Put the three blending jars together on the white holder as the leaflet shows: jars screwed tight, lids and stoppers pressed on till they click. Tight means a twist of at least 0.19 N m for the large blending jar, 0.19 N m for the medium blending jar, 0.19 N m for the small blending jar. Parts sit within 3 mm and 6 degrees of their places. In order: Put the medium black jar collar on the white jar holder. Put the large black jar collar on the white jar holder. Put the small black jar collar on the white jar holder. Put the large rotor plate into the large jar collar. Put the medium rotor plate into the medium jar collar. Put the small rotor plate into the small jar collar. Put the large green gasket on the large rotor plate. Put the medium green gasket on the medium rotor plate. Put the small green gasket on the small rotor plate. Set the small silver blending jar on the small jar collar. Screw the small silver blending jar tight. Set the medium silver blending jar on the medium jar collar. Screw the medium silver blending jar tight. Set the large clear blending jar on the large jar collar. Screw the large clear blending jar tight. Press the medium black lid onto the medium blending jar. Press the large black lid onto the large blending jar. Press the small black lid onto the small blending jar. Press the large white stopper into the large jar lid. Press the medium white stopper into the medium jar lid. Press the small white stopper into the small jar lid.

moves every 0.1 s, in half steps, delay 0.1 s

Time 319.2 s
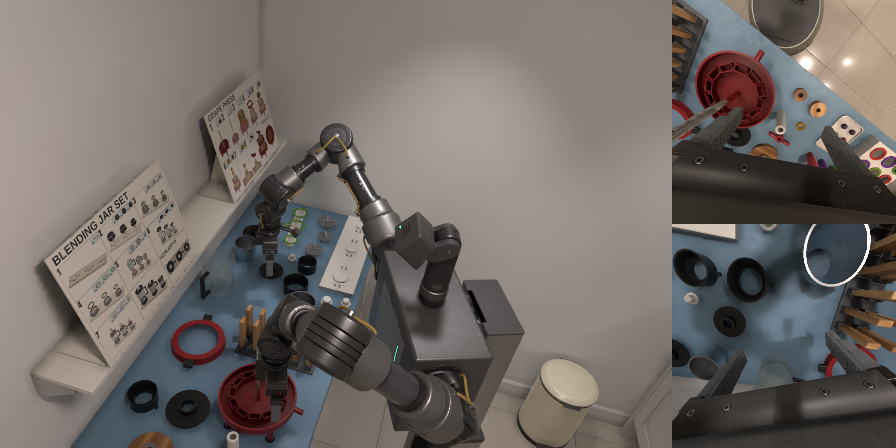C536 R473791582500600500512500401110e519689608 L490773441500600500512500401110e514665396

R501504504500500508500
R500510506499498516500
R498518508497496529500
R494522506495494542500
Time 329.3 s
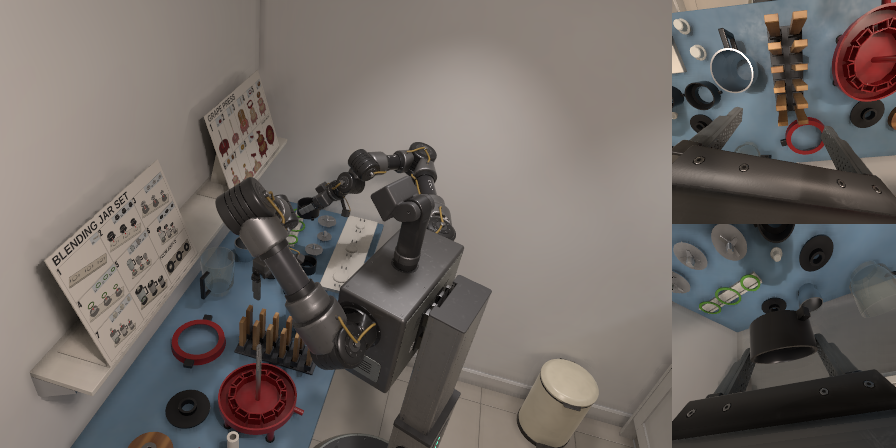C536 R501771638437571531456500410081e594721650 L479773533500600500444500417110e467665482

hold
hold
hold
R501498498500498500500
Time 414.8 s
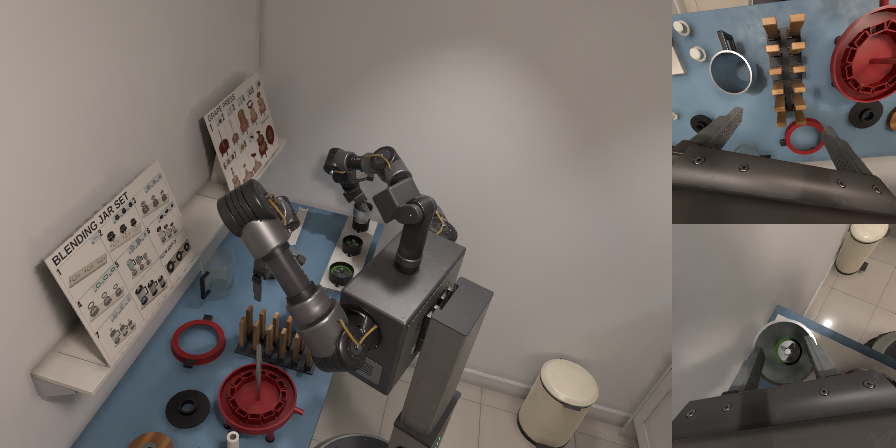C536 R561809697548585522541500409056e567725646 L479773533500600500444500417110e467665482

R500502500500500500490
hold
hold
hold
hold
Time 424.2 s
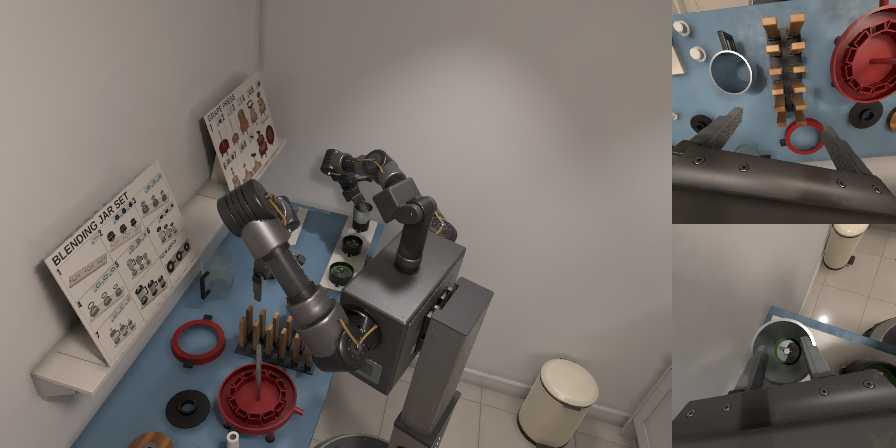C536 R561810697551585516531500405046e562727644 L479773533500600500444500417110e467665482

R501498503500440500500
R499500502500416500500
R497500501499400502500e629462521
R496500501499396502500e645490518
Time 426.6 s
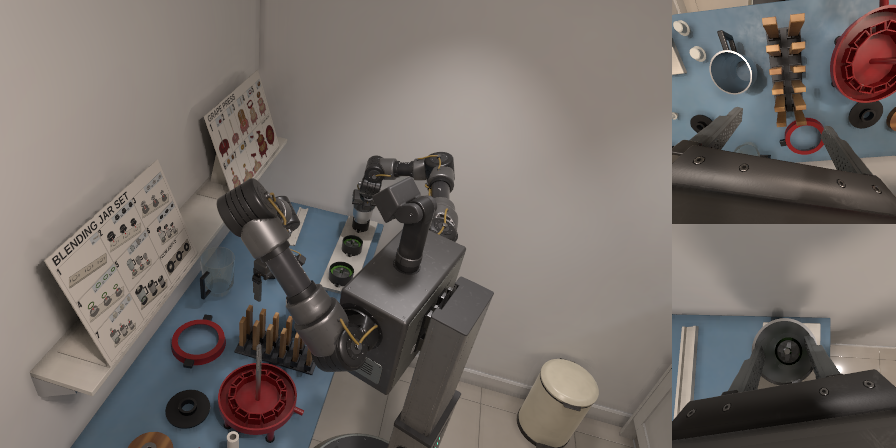C536 R560809698509585552599500484056e608727650 L479773533500600500444500417110e467665483

R505502497500592500500e367478505
R504502495500590500500e371480496
R504502495500592500500e374492488
R504502495500592500500e370502480
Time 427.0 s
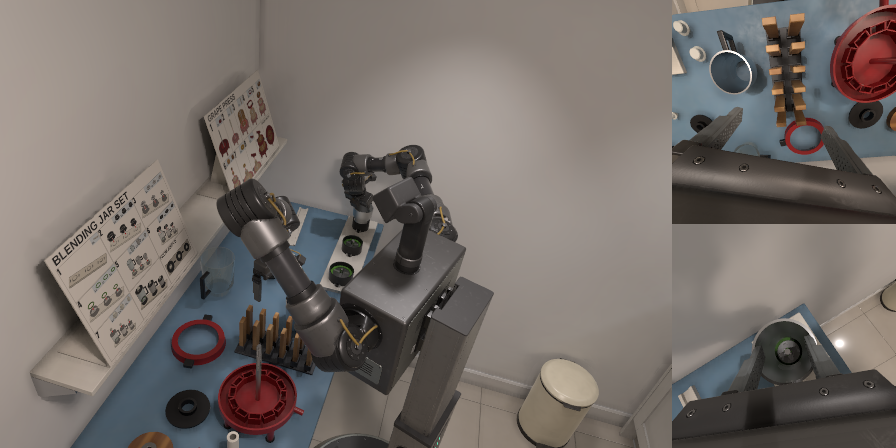C536 R560809698537585539572500431056e583724650 L479773533500600500444500417110e467665482

R504502495500586500500
R504502495500574500500
R502502494500552500500
R501502496500528500500
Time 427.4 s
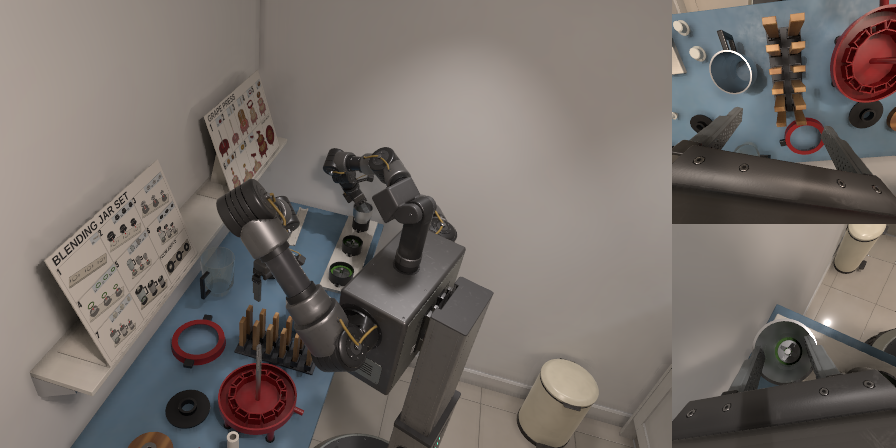C536 R561810697550585517531500405056e563727644 L479773533500600500444500417110e467665482

hold
R501502498
hold
R501502498500498500490
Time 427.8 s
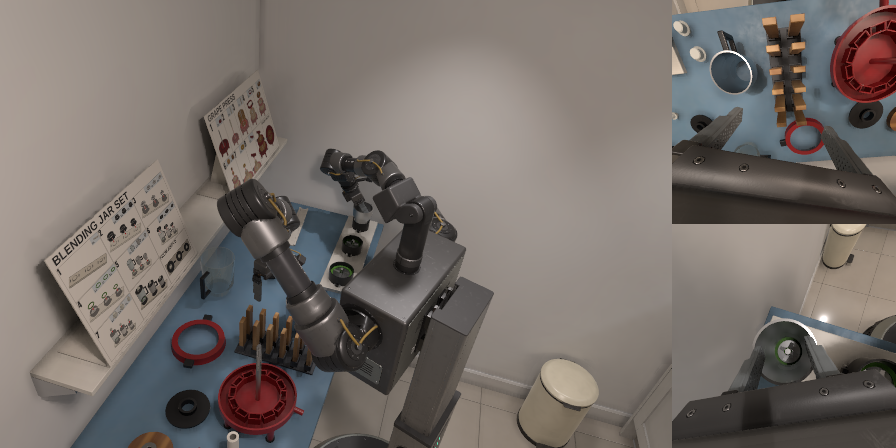C536 R561809697551585515527500404056e560728644 L479773533500600500444500417110e467665482

hold
hold
hold
R500500500498496499500
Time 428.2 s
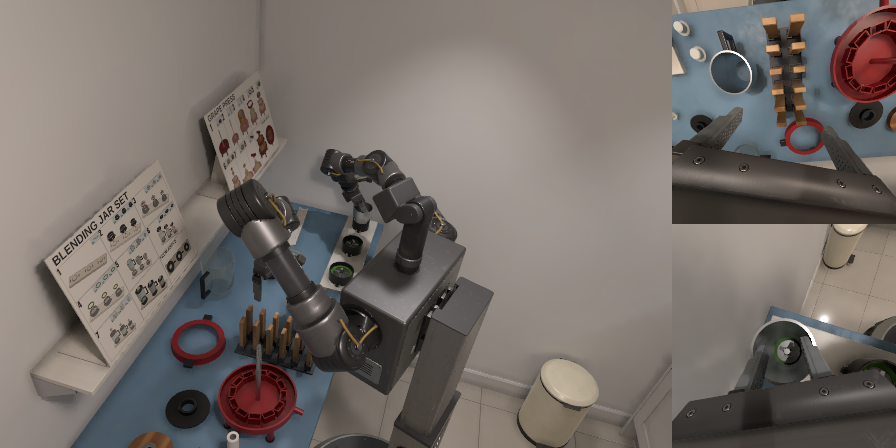C536 R561810697551585515528501404046e561728644 L479773533500600500444500417110e467665482

R499498502498480499500
R501498503500456500500e556452515
R501498503500430500500
R502500501499410502500e614450523
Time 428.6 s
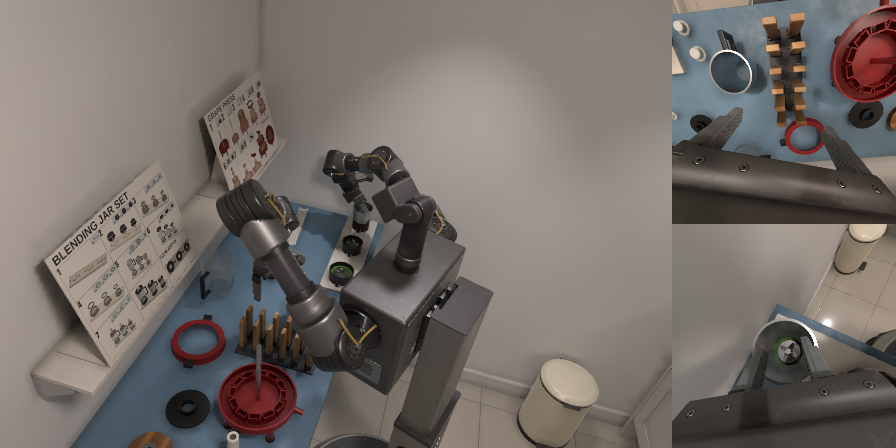C536 R561810697546585527551500414046e570721646 L479773533500600500444500417110e467665482

R497500501499400502500e636476521
R495500503499396502500e656504517
R493502502499394502500e665532509
R495502503499396502500e671548497
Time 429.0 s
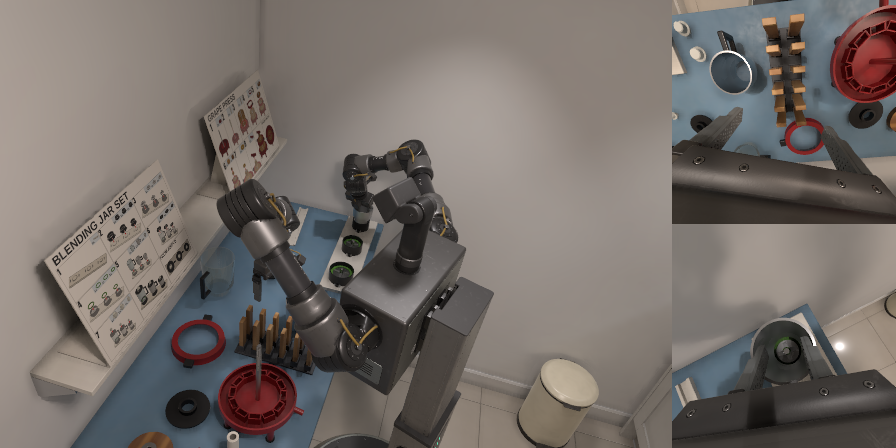C536 R560810697519585549593500464046e597720650 L479773533500600500444500417110e467665482

R497500501500394500500e671558482
R497498501502396501500
R497496501502408501500
R497498501501424503500
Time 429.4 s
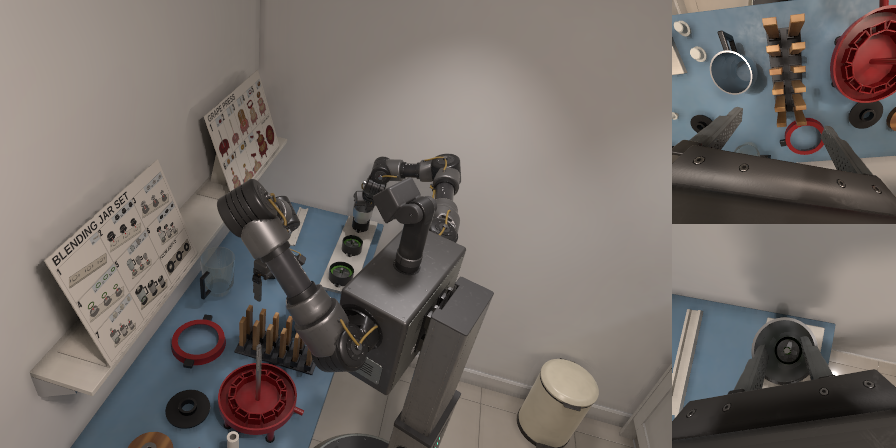C536 R559810698485585551596499529046e625729647 L479772533500600500444500417110e467665482

R496500499499454502500
R498502499499478502515
hold
R500502500500496500500
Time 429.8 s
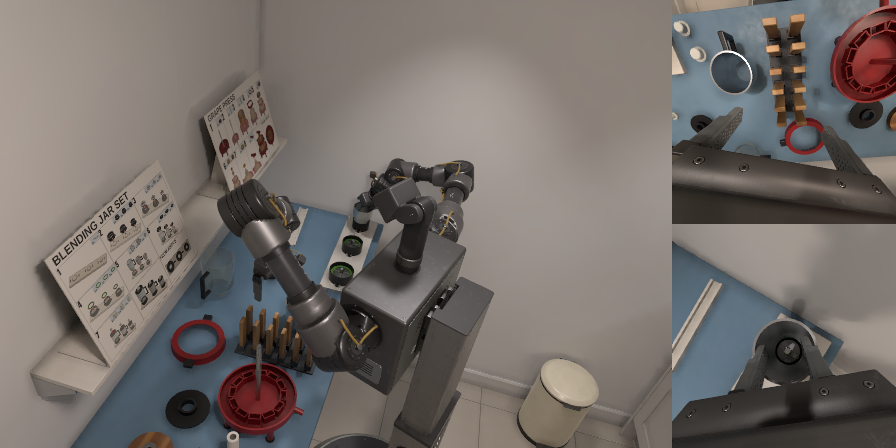C536 R559810698474585546587500549050e632731644 L479773533500600500444500417110e467665482

hold
R500500500498500499500
R502500501498516499500
R503500499498534499500
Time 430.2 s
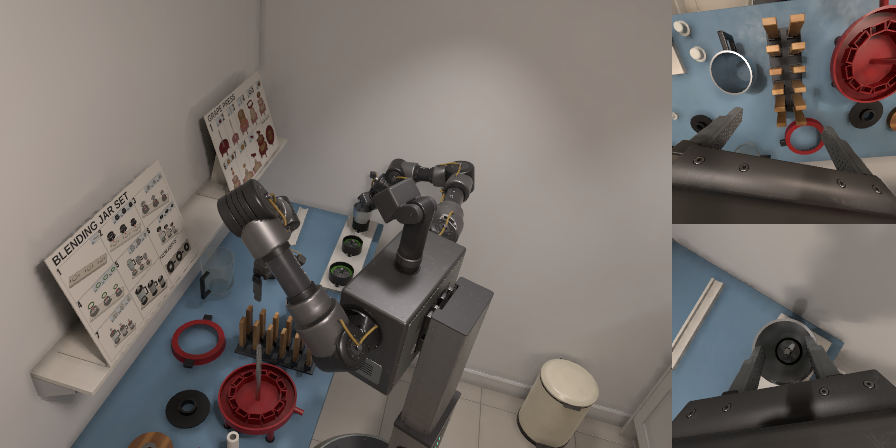C536 R559810698475585546588500547056e631731645 L479773533500600500444500417110e467665482

R503502499500556500500
R503502499500570500500
R503502499499580497500e393478527
R504502499498582499500
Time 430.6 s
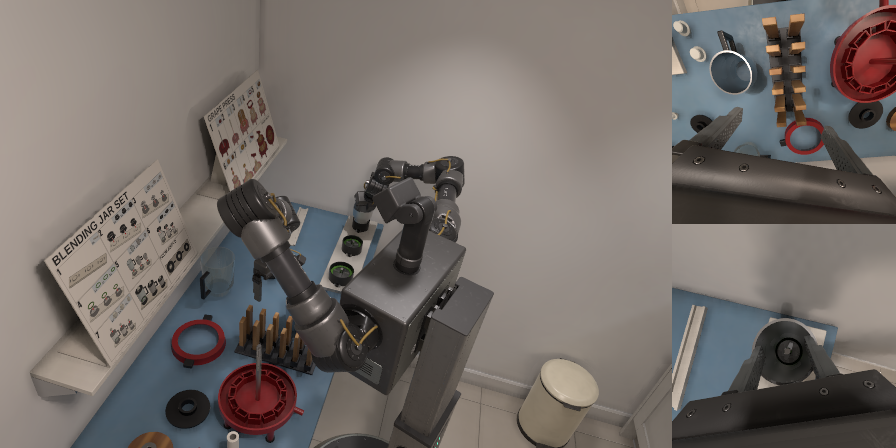C536 R559810698496585553600500507056e617728649 L479773533500600500444500417110e467665482

R505502497498582499500
R505502497498582499500e381488511
R504502495498582499500e373478504
R504502495498582499500e380478496
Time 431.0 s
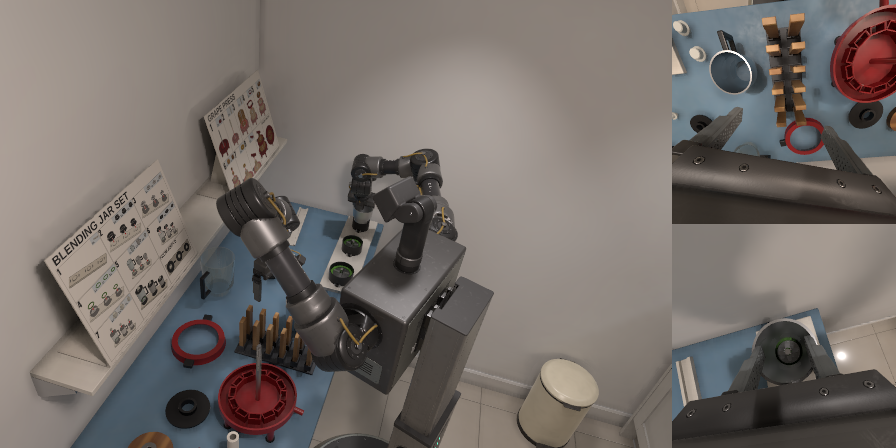C536 R560810698523585548590500456056e595725651 L479773533500600500444500417110e467665483

R504502495498574499500
R504502495498566499500e411500489
R504502495500552500500
R502502494500542500500e437502489
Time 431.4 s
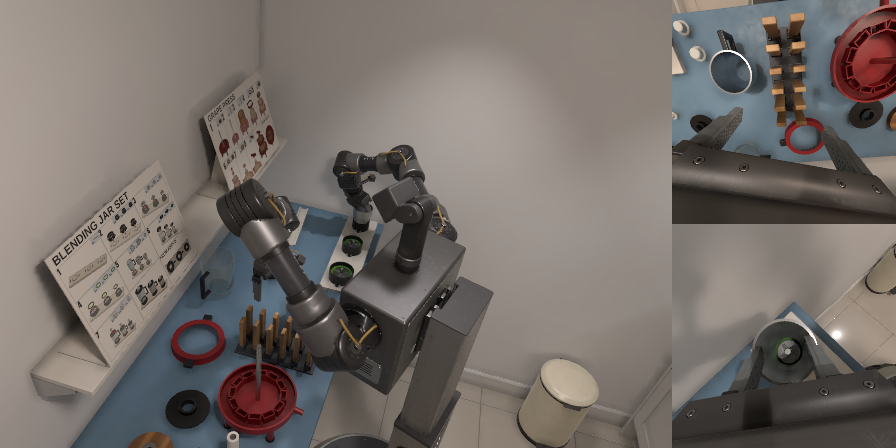C536 R560810697541585533562500422056e578724649 L479773533500600500444500417110e467665482

R501502496498532499500
R501502496498526499500
R501502496498520499500
R501502496500514500500
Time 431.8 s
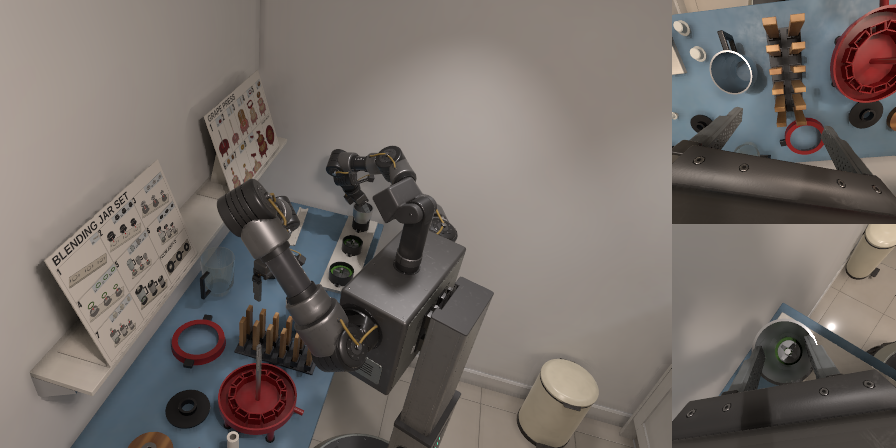C536 R561810697547585526547500412056e571725647 L479773533500600500444500417110e467665482

R501502496500508500500
hold
R501502498
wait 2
R501502498497502501490
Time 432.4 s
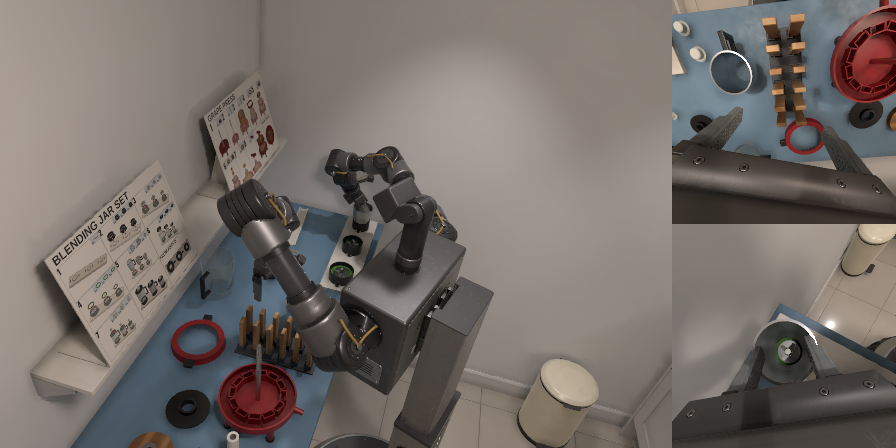C536 R561810697547585525545501411056e569725647 L479773533500600500444500417110e467665482

hold
hold
hold
hold
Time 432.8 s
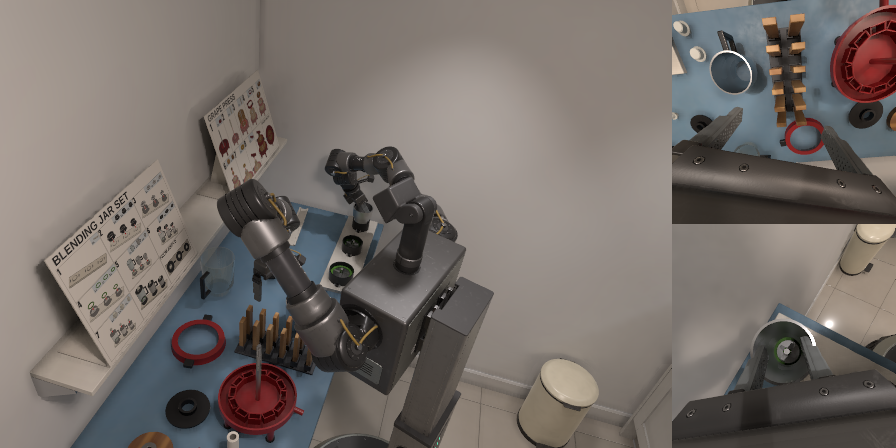C536 R561810697547585523544500410046e569726647 L479773533500600500444500417110e467665482

R500500500500500500500
R500488500 L498492499500498500500
R500468500 L496478499500494500500
R498452493500494500500 L489474496500484500500
R491444482497484501500 L478486491500470500500
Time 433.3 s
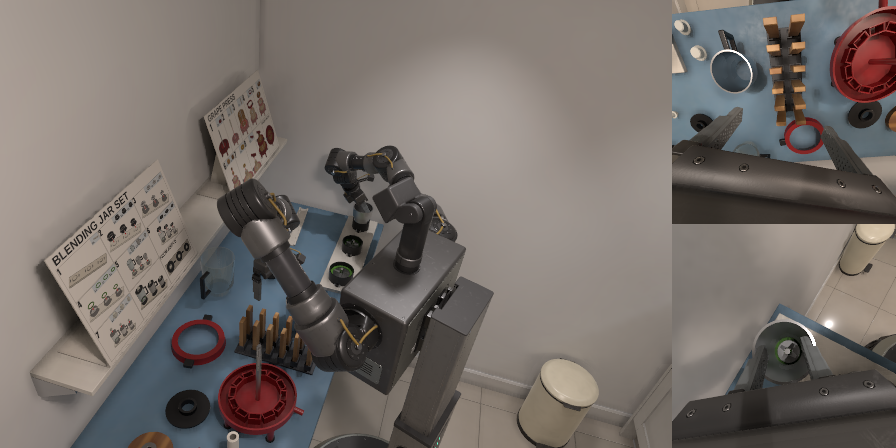C536 R560807697547585523544500410046e570721646 L478770533500600500446500416110e468663480

R482450465497466501500e540430498 L462510488500452500500
R469460446497446503500e561434500 L448538486500438500500
R458472426496428505507e571442499 L436560484500430500500e439556494
R453480416494418505500 L430572482500428500500e420578488
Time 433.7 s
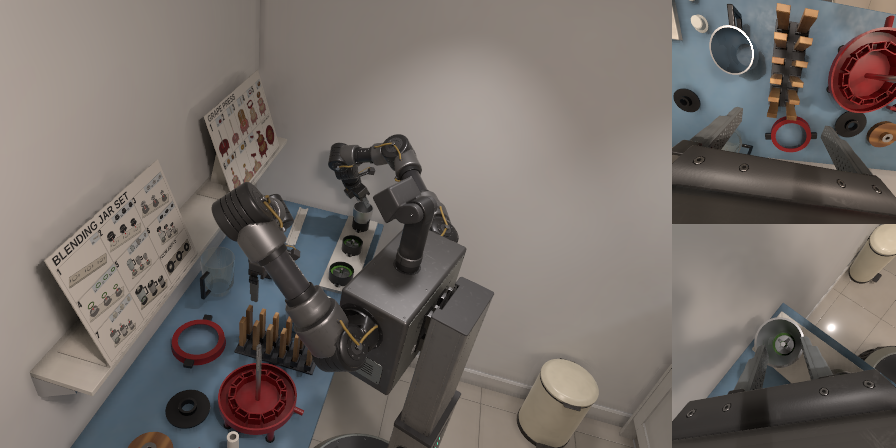C536 R557798690539586533566500424046e580709646 L471773531500600500476500403110e461669478

R450486411492414504500 L432570483500438500500e417586483
R449490409492414504500 L436562482500452500500e430580482
R448494406491414503500 L444550485499470502500e450560485
R450494405491414501500 L455536488501482503500e472538489
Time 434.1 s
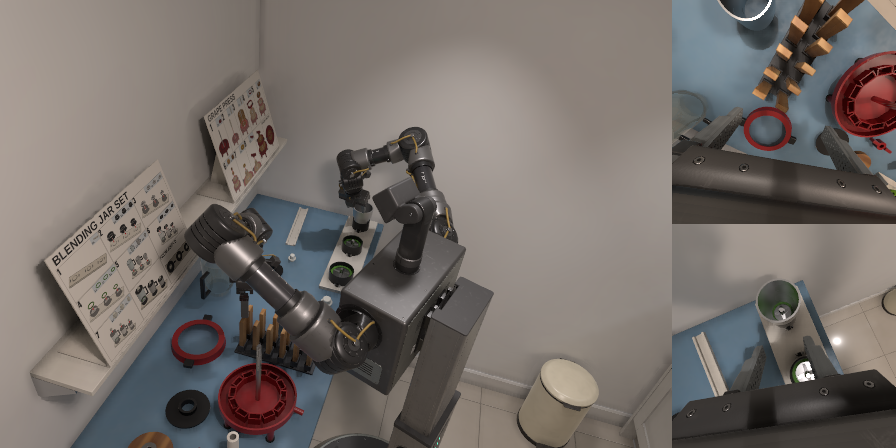C536 R547795673514588545596500471053e590704646 L458786528501600500514500401110e447684475

R450496405492416500500 L473520494e487518494
R451498403492414500500 L486510498
R449498400490414499500 L496502499
R450498399490414497500
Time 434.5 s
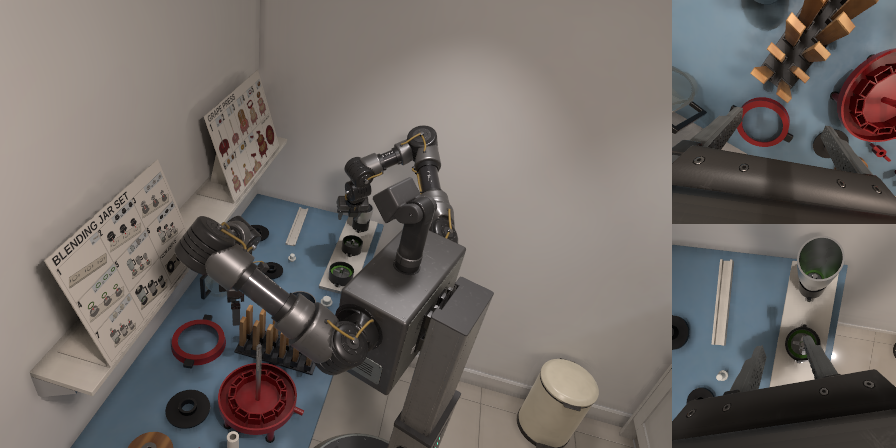C536 R539794654489590541597499526053e595703646 L453790526500600500519500402110e445686474

R450498399491414495500
R452500399493414496500e498520506
R452500397493414496500
R454502398494414494500
